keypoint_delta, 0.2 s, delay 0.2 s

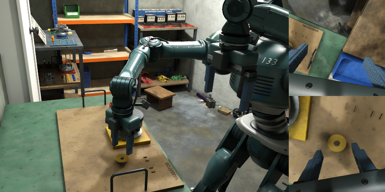R -54 524 768, 0 100 1, 73 1 -69, 57. L 206 274 628, -1 100 -1, 48 0 -88, 110. Base. Camera 599, 1 41 91, 100 -4 0

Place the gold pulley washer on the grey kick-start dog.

R500511500500500501500500500 L500500500 B500500500
